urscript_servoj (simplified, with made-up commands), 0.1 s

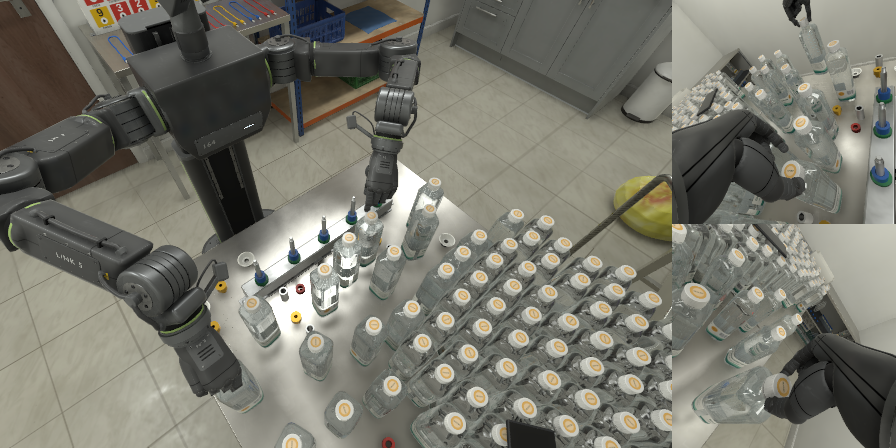R joints 120 44 -120 79 86 -58 29, 653 -301 259, 1 -17 -98, 100 8 -1, 14, tips 13 20 105, 13 56 106, 5 37 53, -8 35 47, -18 36 43. L joints 95 51 -81 105 95 -64 16, 525 121 249, -10 -10 -99, -75 67 0, 21, tips 13 -16 105, 13 -63 106, 5 -36 62, -8 -34 55, -18 -33 50. Torso joints 693. Base. Camera 831 -242 823, -43 38 -82, 64 77 3
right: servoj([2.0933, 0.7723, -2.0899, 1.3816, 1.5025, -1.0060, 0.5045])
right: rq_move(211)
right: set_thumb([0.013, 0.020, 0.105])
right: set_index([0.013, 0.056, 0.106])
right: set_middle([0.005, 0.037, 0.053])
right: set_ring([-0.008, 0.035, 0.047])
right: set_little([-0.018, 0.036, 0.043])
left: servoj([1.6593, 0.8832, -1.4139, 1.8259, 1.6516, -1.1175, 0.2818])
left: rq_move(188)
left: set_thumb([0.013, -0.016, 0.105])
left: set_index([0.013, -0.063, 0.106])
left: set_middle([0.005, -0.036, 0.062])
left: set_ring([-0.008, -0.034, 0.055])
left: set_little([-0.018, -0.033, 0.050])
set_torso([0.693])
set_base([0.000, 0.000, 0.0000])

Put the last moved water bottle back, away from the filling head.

right: servoj([2.0635, 0.7363, -2.0759, 1.3148, 1.5118, -0.9912, 0.4782])
right: rq_move(254)
right: set_thumb([0.017, 0.051, 0.092])
right: set_index([0.019, 0.024, 0.090])
right: set_ring([-0.008, 0.034, 0.048])
left: servoj([1.6594, 0.8852, -1.4135, 1.8289, 1.6521, -1.1171, 0.2826])
left: set_thumb([0.012, -0.016, 0.105])
left: set_ring([-0.008, -0.034, 0.054])
left: set_little([-0.017, -0.033, 0.049])
set_base([0.000, 0.000, -0.0002])
